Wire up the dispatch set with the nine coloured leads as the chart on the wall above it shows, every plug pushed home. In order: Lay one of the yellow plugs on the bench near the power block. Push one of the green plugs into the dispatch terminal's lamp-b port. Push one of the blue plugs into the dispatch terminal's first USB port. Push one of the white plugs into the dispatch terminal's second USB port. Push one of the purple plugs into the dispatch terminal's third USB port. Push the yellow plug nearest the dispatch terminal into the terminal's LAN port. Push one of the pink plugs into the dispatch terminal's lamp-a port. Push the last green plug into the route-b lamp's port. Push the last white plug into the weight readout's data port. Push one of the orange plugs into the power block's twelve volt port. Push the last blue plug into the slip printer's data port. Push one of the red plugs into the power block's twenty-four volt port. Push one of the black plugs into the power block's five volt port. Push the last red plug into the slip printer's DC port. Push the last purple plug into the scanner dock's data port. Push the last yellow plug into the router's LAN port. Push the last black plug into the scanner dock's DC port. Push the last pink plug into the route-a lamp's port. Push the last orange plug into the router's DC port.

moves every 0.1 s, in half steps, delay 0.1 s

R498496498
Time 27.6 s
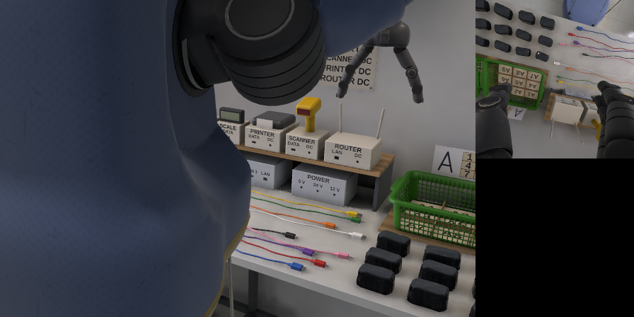C521 R586566539500600501407499536152t500408677i515590678m485590678e624449441

B501503500
R496498499 B502512498
B504523496
B506534495
B508544494
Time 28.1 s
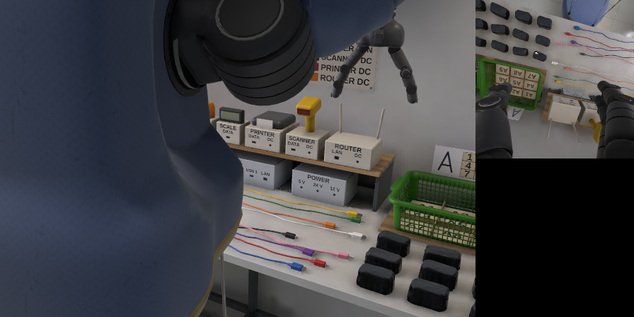C521 R580567542499600501407499536152t500408677i515590678m485590678e616448445

B510552493
B511558491
B512563490
B512565491
B512565491
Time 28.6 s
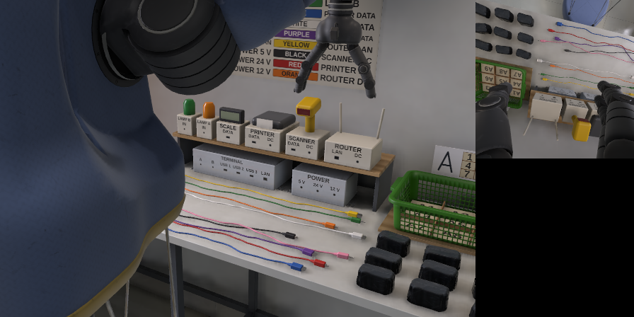C521 R556567555499600501408499539152t500408677i515590678m485590678e590449456

B511562491
B510557492
B509549494
B507541495
B505531495
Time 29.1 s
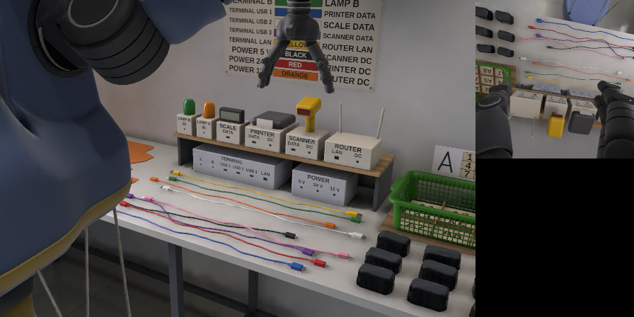C521 R535567567500600500409500542152t500408677i515590678m485590678e567449466

B504519497
hold
hold
hold
hold
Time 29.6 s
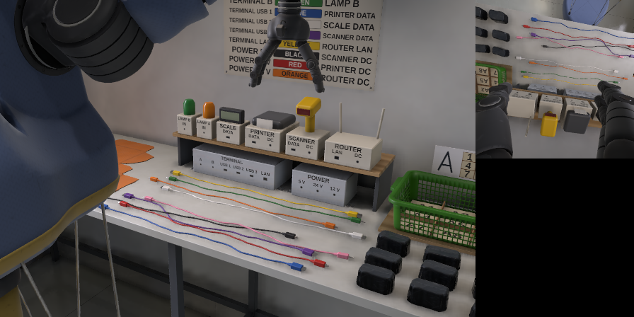C521 R533567569499600501409499542152t500408677i515590678m485590678e563449468

hold
R492496500
R498498499
R501496498
R503494495
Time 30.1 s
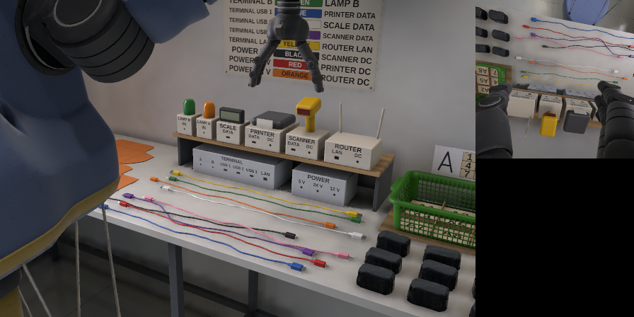C521 R532567569500600501409499542152t500408677i515590678m485590678e563449468

R505494494502502499500
R504492493501502498500
R506490492
R508490491501502498500
R512490490e501496483
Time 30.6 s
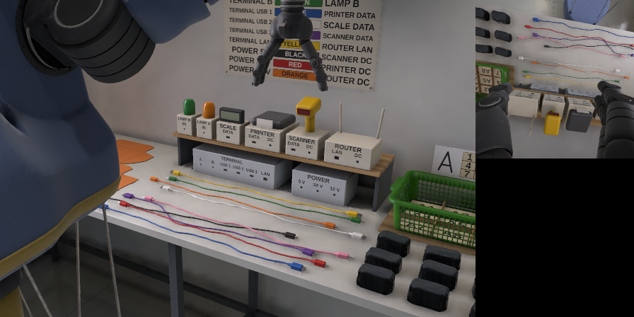C521 R535565568501600502410500544152t500408677i515590678m485590678e563449465

R515488487501502498500e499494482
R514488485501504498500e500496479
R516486485501504498500e503498476
R518486484501504498500e503498476
R519484481503504495500e503498474
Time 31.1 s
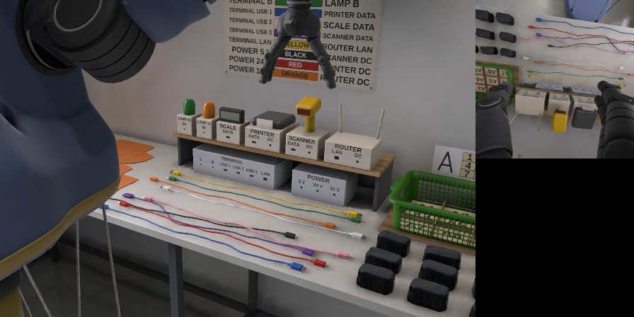C521 R540563564502600503411501546152t500408677i515590678m485590678e563446459

R521484481503504495500e501498470
R521484479503504497500e501498470
R523482478503504497500e501498468
R524482476503504495500e500498466
R523484474503506495500e500500466
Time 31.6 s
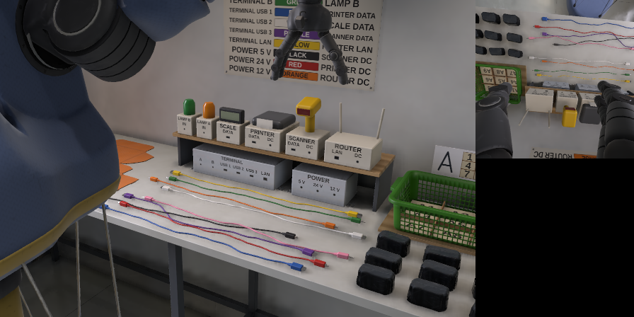C521 R547559559506600506413502550152t500408677i515590678m485590678e562445450

R525484472503506497500e502500464
R525482472503506497500e502500460
R526482469503506497500e500502460
R526482469503506495500e500502458
R526484469503506495500e500504458
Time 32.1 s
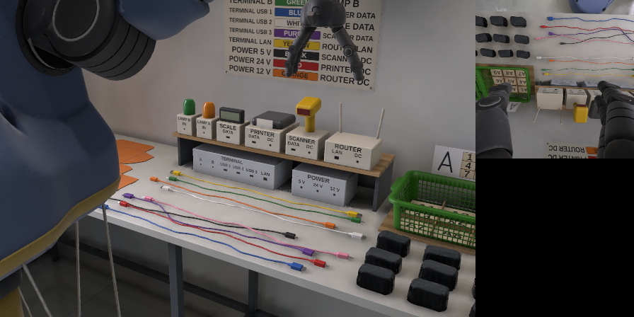C521 R555555551509599509416503555152t500408677i515590678m485590678e562444439

R524484468503506497500e501506456
R523484466503506497500e500508454
R523486466503506497500e500508452
R523488466503506497500e500510454
R522488464503506497500e502512451
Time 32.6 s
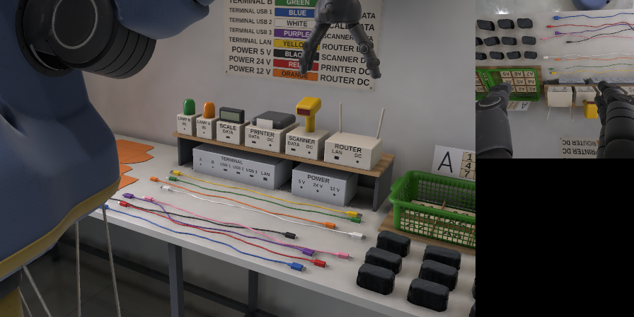C521 R563552542512599512420502559152t500408677i515590678m485590678e561445426

R520490464503506497500e502514451
R519492465504506499500e502516451
R519492465504506499500e501518449
R517494466506504498500e501522449
R514496464506504498500e499524450
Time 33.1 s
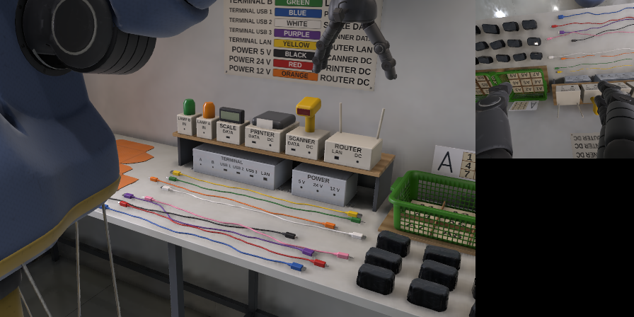C521 R569551533513598516423500563152t500408677i515590678m485590678e561449412

R512496465504506499500e500524454
R513500467504506499500e501528456
R512500469504504499500e502530453
R508502470504504499500e503532455
R506504471504504501500e504534457
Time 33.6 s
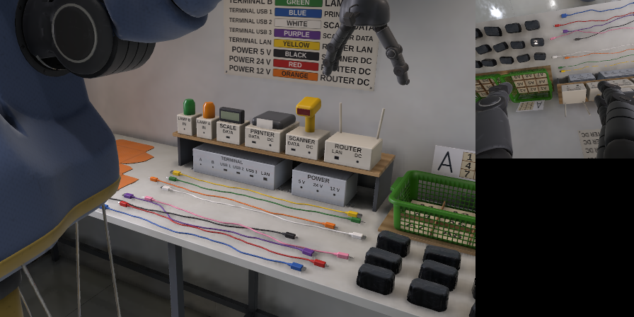C521 R573551524514597520425497567152t500408677i515590678m485590678e561456399

R504506474504504501500e504536459
R503506476504504501500e505538461
R502508479504502501500e503538461
R500508481506502500500
R497510482506502500500
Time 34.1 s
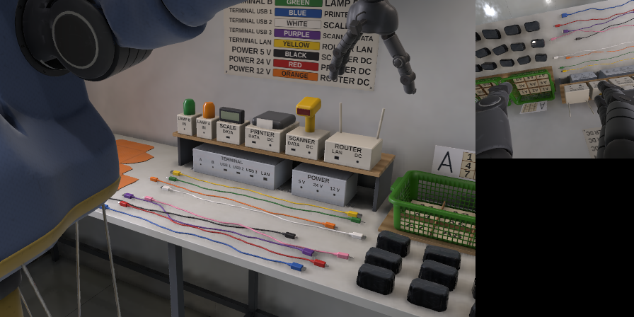C521 R575554518514596525427493568152t500408677i515590678m485590678e561465389

R495512483504502501500
R494512487504500501500
R493512490504500501500
R491512492505500503500
R490512495505500503500e506544479
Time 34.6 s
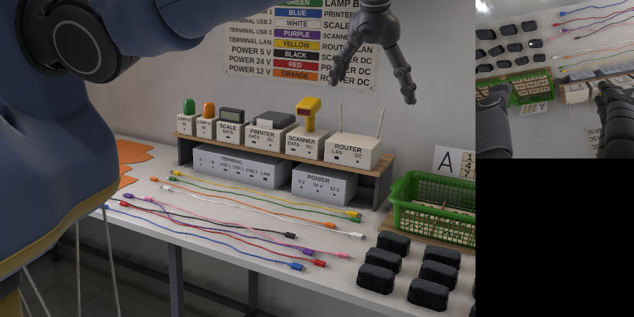C521 R574558515512595530428488568152t500408677i515590678m485590678e562475382

R489514497504500501500e508546485
R487512500504498501500e507546483
R484512503505498503500e506544486
R484512503505498503500e507546488
R483512505504498501500e507544489
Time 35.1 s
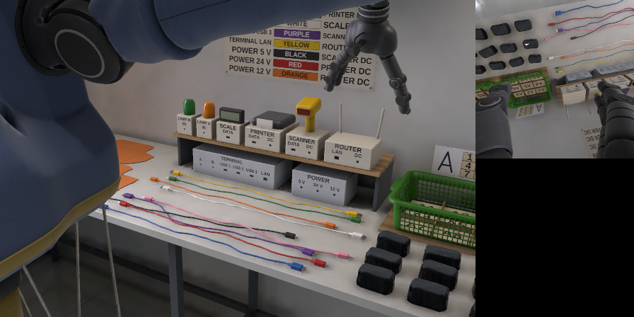C521 R571562515510593534427483566152t500408677i515590678m485590678e564487378

R484510509504496501500e506538492
R482510510504496501500e505534494
R480510510504496501500e505532494
R479508513504496501500e505530496
R479508515504496501500e504526501
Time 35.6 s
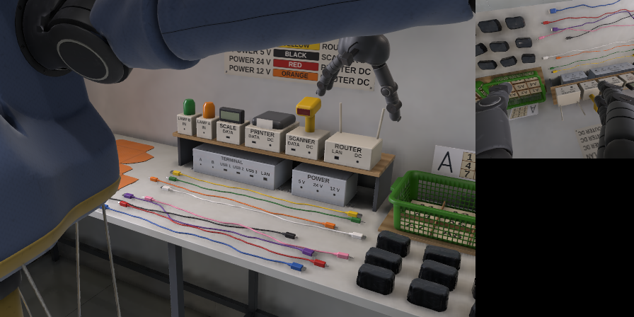C521 R567566518508592539425480563152t500408677i515590678m485590678e567498378

R479508515504496501500e504528501
R477506515504494501500e502520501
R477504515504494499500e503518503
R477504515504496499500e504520505
R478502517504496499500e504516505
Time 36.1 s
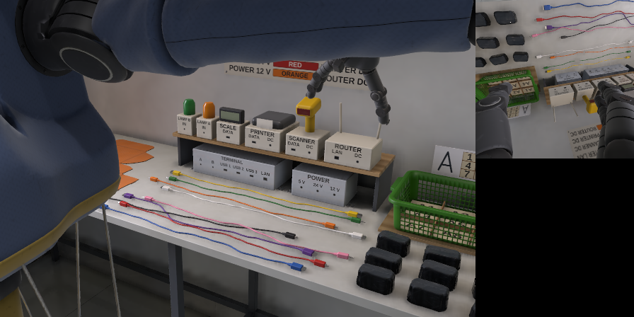C521 R563568522506590543422477559152t500408677i515590678m485590678e570507381

R478502517504494501500e501512504
R478502517504494501500e501514504
R480500517504494499500e502512501
R478500517e506512506
R480498517502496499500e506510505
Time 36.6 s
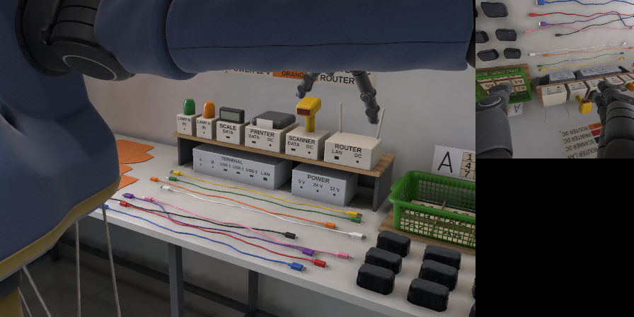C521 R558569527504589546420476554152t500408677i515590678m485590678e572512385

R479500515502494499500e503510503
R480498517504494499500e501504502
R479498515504496499500e501504502
R481496514504496499500e501504502
R483496514501496498500
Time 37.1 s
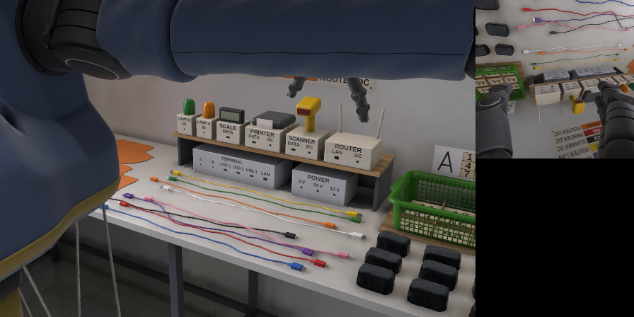C521 R553570531503588548417475550152t500408677i515590678m485590678e574516388

R483496512501496498500
R483498512502496499500
R485496511502496499500
R485494511502496499500
R486494509501496498500
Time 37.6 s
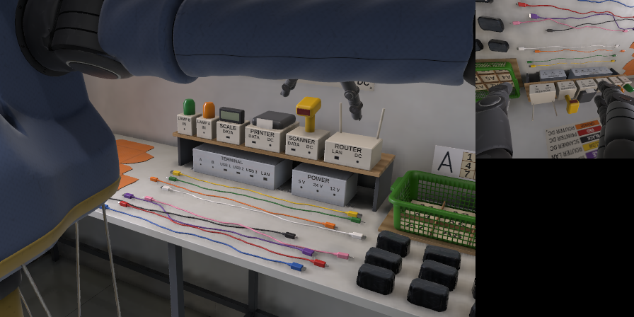C521 R550570535502587550415476547152t500408677i515590678m485590678e576518392

R486496509501496498500
R488496508502496499500
R490496507502498499500
R491496505
R491496505502498499500
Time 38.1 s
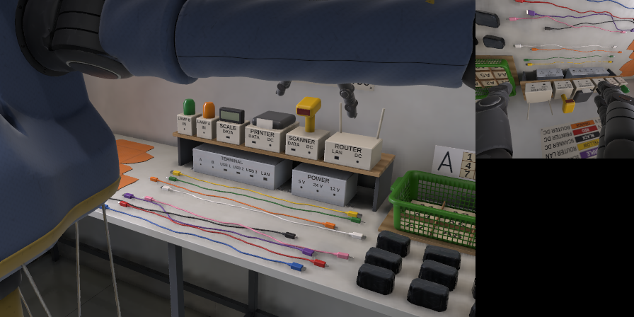C521 R548569537502586551414476544152t500408677i515590678m485590678e576520395

R491494505
hold
R494496502
R494498502499498498500
hold
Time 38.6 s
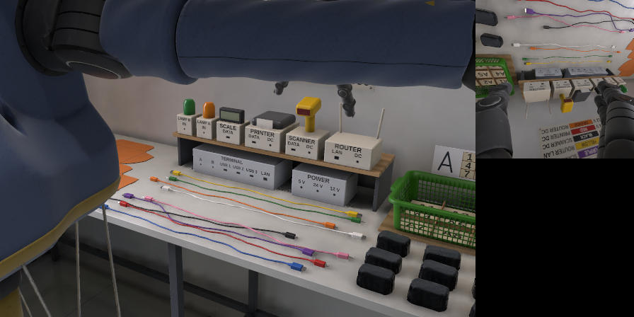C521 R547569538502586551413476543152t500408677i515590678m485590678e577520396

R496496499500500500500
hold
hold
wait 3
R492494500
hold
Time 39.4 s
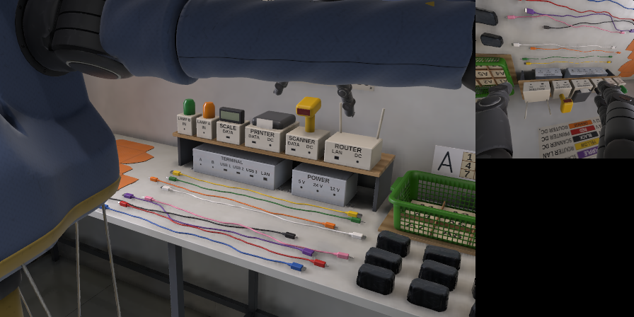C521 R547569538502586551413476543152t500408677i515590678m485590678e577520396

hold
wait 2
R496498499
R492500502
R490502507
R487504512501502502500
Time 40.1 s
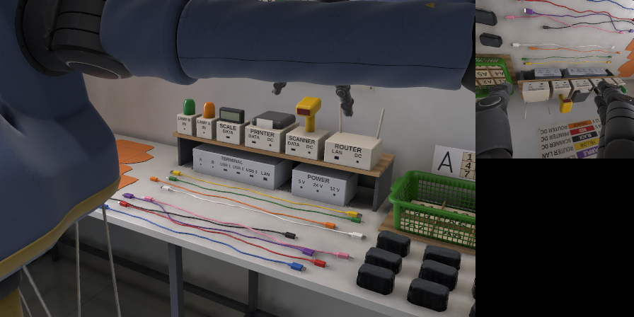C521 R545569539501586551413476543152t500408677i515590678m485590678e577521397

R486506515
R482510516501500502500
R477512520501500504500
R474512523501502504500e507506515
R470514526501502504500e508506525
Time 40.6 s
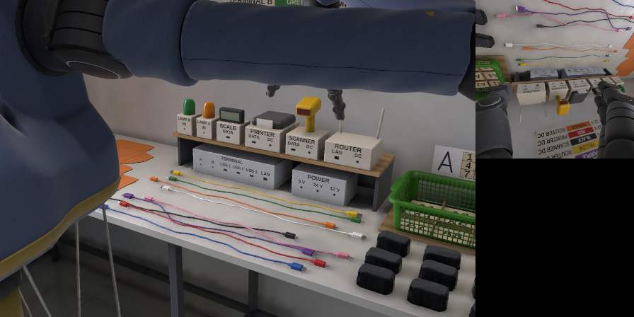C521 R541573544499586552414473544152t500408677i515590678m485590678e579524404

R468516531501502504500e509506529
R464518532501502504500e508508533
R461518535501500504500e509508535
R459520536501500504500e507510544
R455518537501502504500e508510546
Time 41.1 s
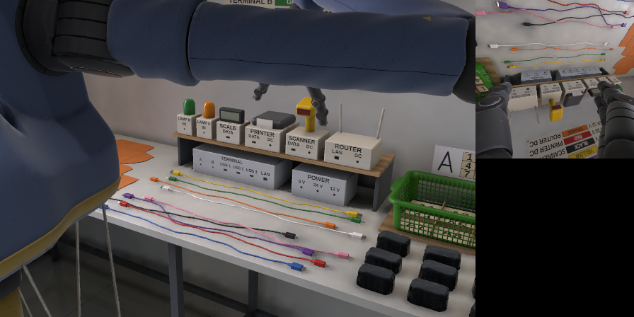C521 R532579553497585552416470545152t500408677i515590678m485590678e583528417

R451518538e509510550
R447520539501500502500e508508554
R445520540499500502500e509504556
R443518540501502502500e505498563
R441518539e503498566
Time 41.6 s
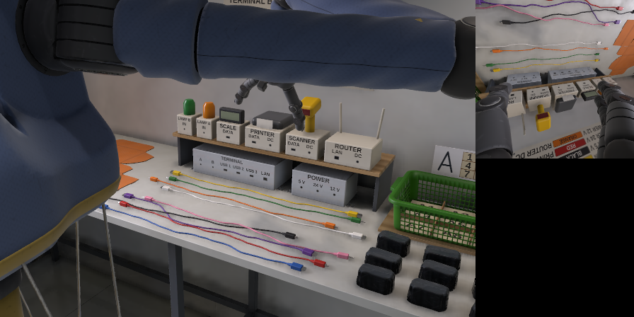C521 R519585564495585552417468546152t500408677i515590678m485590678e585529436

R438516538500500500500e503494570
R438516538e502488568
R440516537e495488573
R441514533499500498500e495480573
R442514530501502496500e494476575
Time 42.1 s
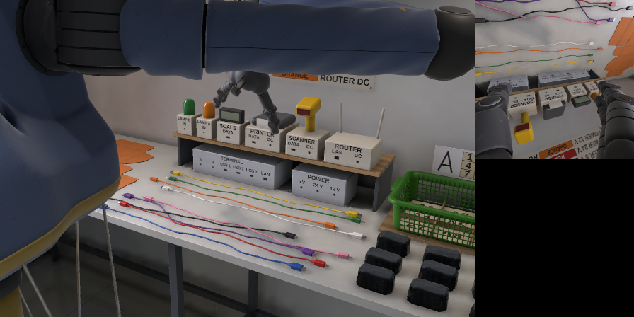C521 R504590574496586551417468546152t500408677i515590678m485590678e584525459

R444514528501502496500e491472574
R445514525500500494500
R450512522500500494500e484464576
R452512521502500493500e480450573
R458508519503500491500e479450567
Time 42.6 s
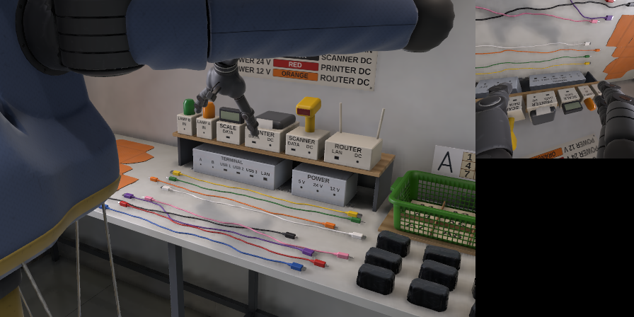C521 R490594582501585552416473547152t500408677i515590678m485590678e580515482

R462510514501500491500e474452566
R468510512501502489500e475450562
R474508512503502489500e471450561
R478506511505502488500e468446558
R484504509505502488500e464446555
